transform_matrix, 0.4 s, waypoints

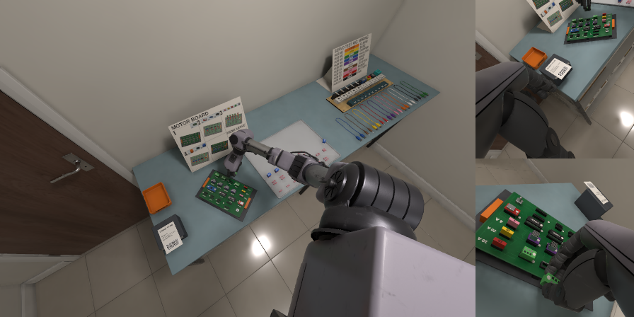R 380 -417 75, 0 0 -100, 16 99 0, 8, tips 15 34 124, 21 58 126, 5 57 125, -12 42 56, -28 39 51. L 345 281 370, -23 8 -97, -55 81 20, 96, tips 15 12 123, 26 -105 124, 5 -106 125, -16 -106 122, -40 -102 103. Base. Head -64 60. Camera 189 -59 936, 22 -45 -87, -90 -44 0
right matrix: -0.988 0.156 0.000 0.380 0.156 0.988 -0.002 -0.417 0.000 -0.002 -1.000 0.075; gripper: 0.008; thumb: 0.015 0.034 0.124; index: 0.021 0.058 0.126; middle: 0.005 0.057 0.125; ring: -0.012 0.042 0.056; little: -0.028 0.039 0.051
left matrix: -0.803 -0.549 -0.232 0.345 -0.578 0.812 0.077 0.281 0.147 0.196 -0.970 0.370; gripper: 0.096; thumb: 0.015 0.012 0.123; index: 0.026 -0.105 0.124; middle: 0.005 -0.106 0.125; ring: -0.016 -0.106 0.122; little: -0.040 -0.102 0.103
base: 0.000 0.000 0.000
head: -1.118 1.049

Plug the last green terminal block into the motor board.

right matrix: -0.989 0.149 0.002 0.381 0.149 0.989 -0.002 -0.420 -0.002 -0.002 -1.000 0.075; gripper: 0.000; thumb: 0.018 0.054 0.116; index: 0.020 0.046 0.121; middle: 0.005 0.048 0.121; little: -0.027 0.039 0.052
left matrix: -0.803 -0.548 -0.233 0.347 -0.578 0.813 0.078 0.280 0.147 0.198 -0.969 0.369
base: -0.001 0.003 0.012
head: -1.111 1.050
